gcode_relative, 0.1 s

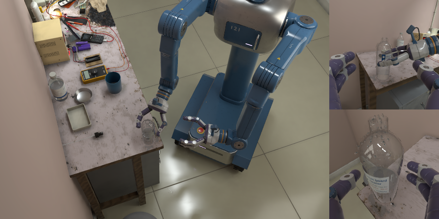R 641 -230 91, 91 0 -42, 0 -100 0, 80, tips 0 -50 146, 12 47 147, -12 48 147. L 606 -73 141, 28 -96 5, -96 -28 0, 100, tips 0 59 146, 12 -58 146, -12 -58 146. Camera 1338 167 1507, -49 -22 -84, -43 90 1

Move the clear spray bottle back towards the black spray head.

T1 G91 G1 X1.0 Y0.0 Z-0.6 A0.0 B0.0 C0.0 S66.7
T1 M100 (middle) 0.0 -0.9 0.0
T2 G91 G1 X0.0 Y0.0 Z0.0 A0.0 B0.0 C0.0 S100.5
